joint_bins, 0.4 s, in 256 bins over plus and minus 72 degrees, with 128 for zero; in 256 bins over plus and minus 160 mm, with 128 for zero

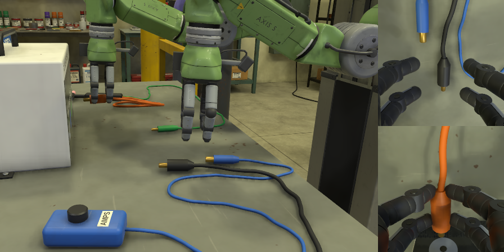R joints -5 4 60 47 126 139 41, 571 -160 67, 5 0 -100, 0 100 0, 7, tips 19 -12 145, 18 12 145, -18 16 146, -18 -16 146. L joints -4 -40 85 72 116 153 16, 419 174 84, 5 -1 -100, 23 97 0, 45, tips 18 31 146, 18 -30 147, -18 -30 147, -18 30 147. Torso joints 742. Base. Camera 607 765 293, -27 -91 -31, -96 28 3

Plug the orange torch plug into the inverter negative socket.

128 134 123 125 130 125 130 0 128 128 128 128 128 128 128 128 128 128 128 128 128 128 128 128 128 128 128 91 128 128 128 128 128 128 128 128 128 128 128 128 128 128 128 128
